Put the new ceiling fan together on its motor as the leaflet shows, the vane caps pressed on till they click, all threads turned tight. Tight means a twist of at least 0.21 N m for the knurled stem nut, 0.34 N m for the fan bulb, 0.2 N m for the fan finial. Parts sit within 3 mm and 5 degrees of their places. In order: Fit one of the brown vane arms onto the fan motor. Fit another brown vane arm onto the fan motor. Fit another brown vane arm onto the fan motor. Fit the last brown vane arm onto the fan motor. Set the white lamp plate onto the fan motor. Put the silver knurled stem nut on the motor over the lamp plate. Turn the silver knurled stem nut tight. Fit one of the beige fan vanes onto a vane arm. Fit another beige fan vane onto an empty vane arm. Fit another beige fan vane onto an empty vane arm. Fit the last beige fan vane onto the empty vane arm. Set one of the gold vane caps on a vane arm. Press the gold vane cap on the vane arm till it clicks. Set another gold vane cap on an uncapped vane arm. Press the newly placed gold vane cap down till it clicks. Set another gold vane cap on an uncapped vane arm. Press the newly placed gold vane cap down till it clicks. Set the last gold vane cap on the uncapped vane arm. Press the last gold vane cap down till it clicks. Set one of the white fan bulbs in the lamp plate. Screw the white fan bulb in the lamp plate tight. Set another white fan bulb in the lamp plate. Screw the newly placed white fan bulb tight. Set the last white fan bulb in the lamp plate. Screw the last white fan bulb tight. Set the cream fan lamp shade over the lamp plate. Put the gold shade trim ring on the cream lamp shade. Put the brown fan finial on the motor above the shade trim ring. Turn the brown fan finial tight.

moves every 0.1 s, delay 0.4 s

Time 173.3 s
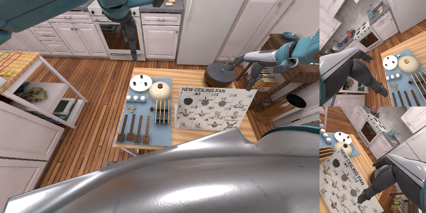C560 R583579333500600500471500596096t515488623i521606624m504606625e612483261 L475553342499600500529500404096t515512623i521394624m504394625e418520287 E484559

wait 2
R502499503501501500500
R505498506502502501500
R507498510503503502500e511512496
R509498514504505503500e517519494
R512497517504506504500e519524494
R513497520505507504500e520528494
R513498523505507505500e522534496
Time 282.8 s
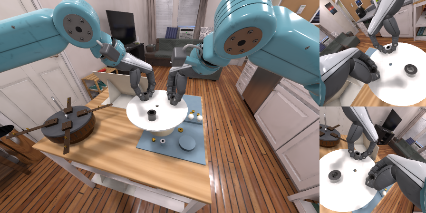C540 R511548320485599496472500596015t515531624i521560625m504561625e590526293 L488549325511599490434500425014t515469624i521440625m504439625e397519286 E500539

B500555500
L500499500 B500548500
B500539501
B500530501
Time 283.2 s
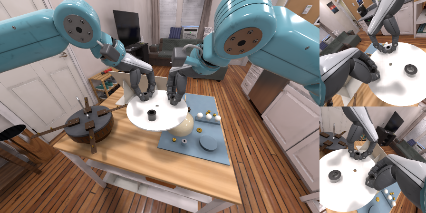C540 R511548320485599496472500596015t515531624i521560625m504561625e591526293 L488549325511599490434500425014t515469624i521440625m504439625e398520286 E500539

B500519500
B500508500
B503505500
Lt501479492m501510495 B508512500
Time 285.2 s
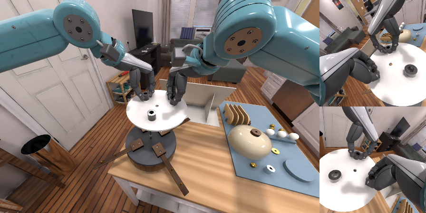C540 R511548320485599496472500596015t515531624i521560625m504561625e593526294 L488549325511599490434500425015t515469624i521440625m505439625e400519287 E500539

hold
Rt501521492m500493497
hold
hold
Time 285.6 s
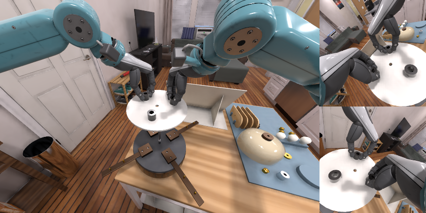C540 R511548320485599496472500596015t515531624i521560625m504561625e594526293 L488549325511599490434500425015t515469624i521440625m505439625e401519286 E500539

hold
R501506500 L501506500
R501513501t501520493m501492497 L501513501
R502520501 L502521502
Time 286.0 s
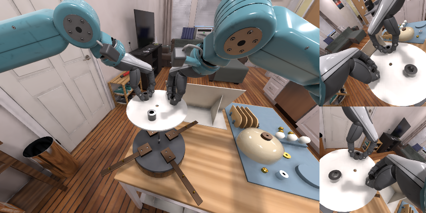C540 R511548320485599496472500596015t515531624i521560625m504562625e594526293 L488549325511599490434500425015t515469624i521440625m505439625e401519286 E500539

R503524501499500500500 L503524502499500500500
R502522501 L502522501
R501517501 L501516500
R500509500 L500509500
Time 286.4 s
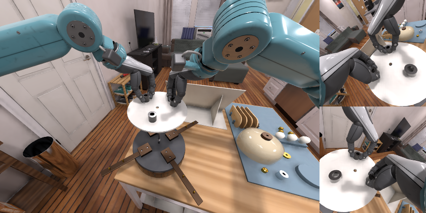C540 R511551320485599496472500596015t515531624i521560625m504562625e595527293 L488551326511599490434500425015t515469624i521440625m505439625e401521287 E500539

hold
hold
hold
hold
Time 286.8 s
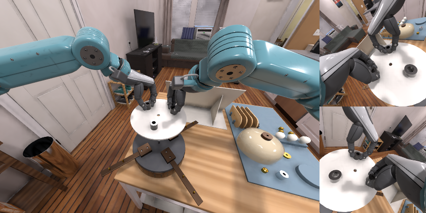C540 R512561321485599495472500596015t515531624i521560625m504562625e596533293 L489561326511599489434499425015t515469624i521440625m505439625e400526288 E500539

R500500499 L500500500
R501502499499500500500 L500502499
R501504500 L500504499499500500500
R501505500499500500500 L500505500
R501505500 L500505500
R500505500 L500504500
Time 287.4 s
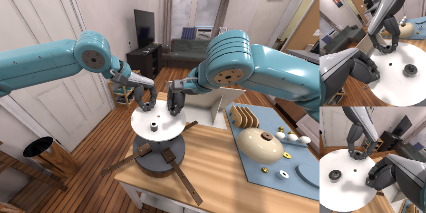C540 R512561321485599495472500596015t515531624i521560625m504562625e597533293 L489561326511599489434499425015t515469624i521440625m505439625e400526288 E500539

R500505500 L500504500
R500504499 L500505500
R500504499 L500505499
R500504500 L499504499
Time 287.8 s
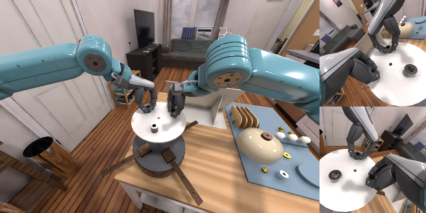C540 R512563321485599494472502596015t515531624i521560625m504562625e597535293 L489564326511599488434499425015t515469624i521440625m505439625e400527288 E500539

R500503500 L499503500
L500501500
hold
R501500500
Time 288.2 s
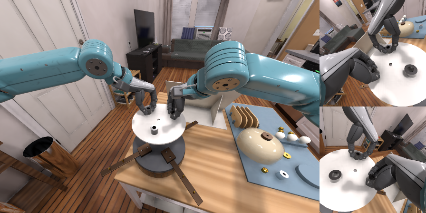C540 R512565320485599494472501596015t515531624i521560625m504562625e597536293 L489566326511599488434499425015t515469624i521440625m505439625e400528288 E500539

hold
hold
hold
R500506500 L500506500
R500513500 L500513500e499503500
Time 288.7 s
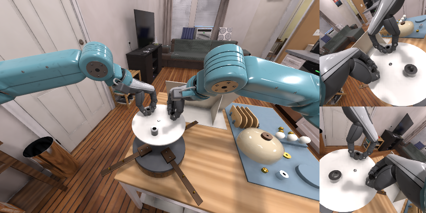C540 R512566321485599494472501596015t515531624i521560625m504562625e597536293 L489566326511599488434499425015t515469624i521440625m505439625e400528288 E500539

R500520500 L500520500e498506500
R500523500 L500523500e497509500
R500525499 L500526500
R500526499 L500526500
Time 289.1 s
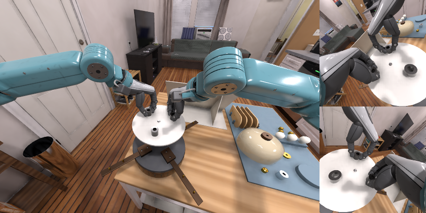C540 R512569321485599494472501596015t515531624i521560625m504562625e598538293 L490569326511599488434498425015t515469624i521440625m505439625e400529288 E500539

R500526500e503512498 L500526500
R501526500e504511497 L500525500
R500522500 L499521500
R500516500 L499516500
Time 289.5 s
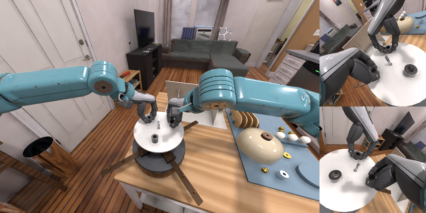C540 R512579320485599494472501596015t515531624i521560625m504562625e598544293 L490580326511599488434498425015t515469624i521440625m505439625e399534288 E500539

R500509500 L499509500
L500503500
hold
hold
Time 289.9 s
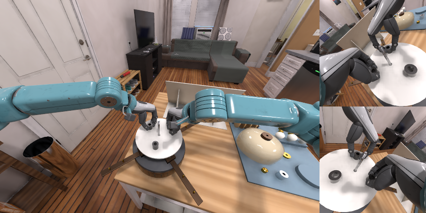C540 R512589321485599494472502596015t515531624i521560625m504562625e599549292 L489589326511599488434499425015t515469624i521440625m505439625e399539289 E500539

hold
R500500500 L500501500
R501502499 L500503500
R501505499499500500500 L500505500499500500500
R500505500 L500505501
R500505500 L499505501
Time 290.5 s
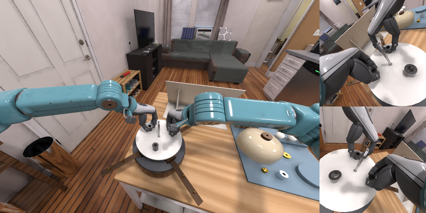C540 R512590321485599494472501596015t515531624i521560625m504562625e599549292 L489590326511599488434499425015t515469624i521440625m505439625e399539289 E500539

R500505500 L499505500
R500505500 L500505500
R501505500 L500505500
R501505500 L500505500
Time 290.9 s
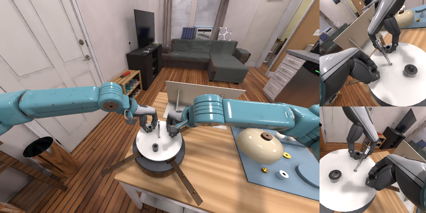C540 R512592321485599494472502596015t515531624i521560625m504562625e599550292 L490592326511599487434498425015t515469624i521440625m505439625e399540289 E500539

R500505500 L500504500t502479493m500511495
R500505500 L499504500
R500504500 L499505500
R500504500 L500505500
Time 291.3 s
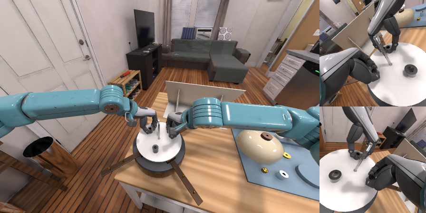C540 R512594321485599494472502596015t515531624i521560625m504562625e599552291 L490595326511599487434498425015t515469624i521440625m505439625e399542289 E500539

R501505499 L500504500
L500503500
R500501500
hold
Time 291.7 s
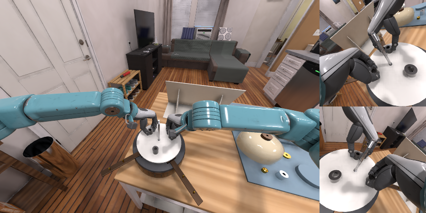C540 R512597321485599494472502596015t515531624i521560625m504562625e599553291 L490597326511599488434498425014t515469624i521440625m504439625e399543289 E500539

hold
hold
hold
Rt501510498i500493498m500496499 Lt501489497i500506498m500505498
Rt500499500i500499500m500499500 Lt500501500i500501500m500501500
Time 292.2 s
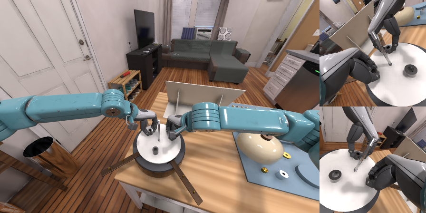C540 R512597321485599494472502596017t515529624i521561625m504562626e599554291 L490598326511599488434498425016t515471624i521440625m503439625e399543289 E500539

R501501500i500501500m500501500 Li500499500m500499500
R501500500t500499500i500502500m500502500 L500499500t500501500i500498500m500498500
R501491499t500499500i500502500m500503500 L500491500t500501500i500497500m500497500
R503482499t500498500i500503500m500503500 L497479500t500502500i500497500m500497500
R514479498500497501500t500493500i500508500m500507500 L484468501503496500500t500507500i499492500m500493500e486481490
R529483496499493502500t500495500i500508500 L470462501505492500500t500505500i500492500
R545487493498490502500i500505500 L459459502506489501500i500494500
R557491491497488503500e551489451 L453459503506487501500i500498500
R562492491497486503500 L450459503506487501500
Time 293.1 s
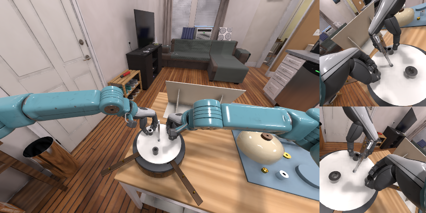C540 R513593320485599493472502596022t515528624i521564625m504565625e602551290 L488592326511599488434498425022t515473625i521436625m503436625e397539287 E500539

R562492491497486503500 L449458502506487501500
R562493491497486503500 L449458503507486501500m501499500
R562494491497486503500 L450459503507486501500
R562495491497485503500 L450459503507487501500
